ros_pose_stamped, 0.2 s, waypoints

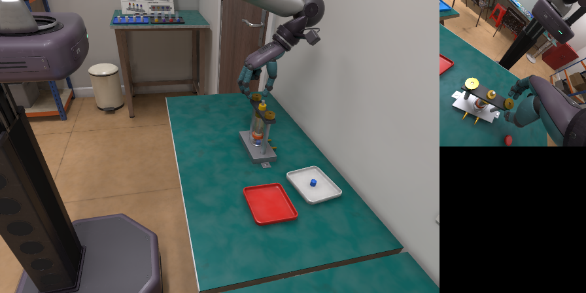R 587 -15 158, 1 -1 -100, -100 5 -1, 33, tips 14 23 124, 23 70 125, 6 71 125, -10 41 66, -21 39 59. Base. Camera 306 -677 485, 21 78 -59, 97 -23 5
pose: {position: {x: 0.5873, y: -0.0153, z: 0.1580}, orientation: {x: -0.688, y: 0.726, z: -0.008, w: 0.000}}
gripper: {position: 0.0325}
thumb: {thumb_x: 0.0145, thumb_y: 0.0230, thumb_z: 0.1242}
index: {index_x: 0.0234, index_y: 0.0705, index_z: 0.1249}
middle: {middle_x: 0.0065, middle_y: 0.0706, middle_z: 0.1249}
ring: {ring_x: -0.0097, ring_y: 0.0405, ring_z: 0.0659}
little: {little_x: -0.0214, little_y: 0.0387, little_z: 0.0591}
base: {forward: 0.0000, left: 0.0000, turn_left: 0.000}

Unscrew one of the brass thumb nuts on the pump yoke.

pose: {position: {x: 0.5878, y: -0.0159, z: 0.1599}, orientation: {x: -0.406, y: 0.914, z: 0.000, w: 0.003}}
gripper: {position: 0.0326}
thumb: {thumb_x: 0.0138, thumb_y: 0.0238, thumb_z: 0.1242}
middle: {middle_x: 0.0064, middle_y: 0.0712, middle_z: 0.1249}
ring: {ring_x: -0.0098, ring_y: 0.0402, ring_z: 0.0655}
little: {little_x: -0.0206, little_y: 0.0381, little_z: 0.0584}
base: {forward: -0.0002, left: 0.0005, turn_left: 0.000}
